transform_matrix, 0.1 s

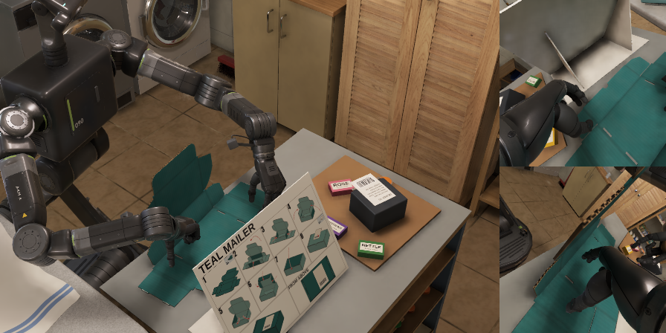R 483 -159 897, 7 1 -100, -11 99 0, 96, tips 15 -10 123, 24 104 125, 6 104 125, -10 40 66, -21 39 59. L 619 30 958, -23 -19 -95, -89 45 12, 37, tips 15 -20 124, 24 -72 125, 6 -73 125, -10 -40 66, -21 -39 59. Base. Camera 1258 -1154 2279, -37 66 -66, 88 48 -1
right matrix: -0.991 -0.113 0.066 0.483 -0.113 0.994 0.008 -0.159 -0.067 0.000 -0.998 0.897; gripper: 0.096; thumb: 0.015 -0.010 0.123; index: 0.024 0.104 0.125; middle: 0.006 0.104 0.125; ring: -0.010 0.040 0.066; little: -0.021 0.039 0.059
left matrix: -0.402 -0.886 -0.229 0.619 -0.875 0.446 -0.190 0.030 0.271 0.124 -0.955 0.958; gripper: 0.037; thumb: 0.015 -0.020 0.124; index: 0.024 -0.072 0.125; middle: 0.006 -0.073 0.125; ring: -0.010 -0.040 0.066; little: -0.021 -0.039 0.059
base: 0.000 0.000 0.000

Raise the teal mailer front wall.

right matrix: -0.994 -0.091 0.067 0.480 -0.091 0.996 0.007 -0.154 -0.067 0.001 -0.998 0.888; ring: -0.010 0.041 0.066
left matrix: -0.471 -0.863 -0.180 0.643 -0.864 0.493 -0.105 0.004 0.180 0.106 -0.978 0.944; gripper: 0.032; thumb: 0.016 -0.025 0.123; index: 0.023 -0.070 0.125; middle: 0.006 -0.070 0.124; ring: -0.010 -0.040 0.065
